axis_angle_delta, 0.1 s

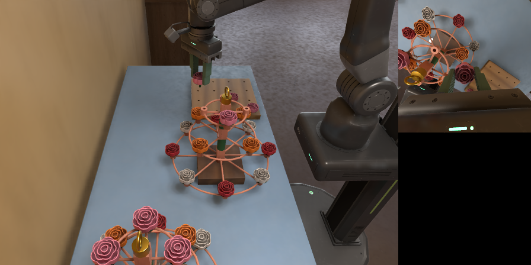R 532 -31 298, -1 -1 -100, 62 -79 0, 39. Base. Camera 571 662 727, -4 -73 -68, -100 4 2

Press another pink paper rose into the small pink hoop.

position: -0.2 4.4 2.8; rotation: 0.58 -0.81 0.04 0.6; gripper: 3.8
base: 0.0 0.0 0.0
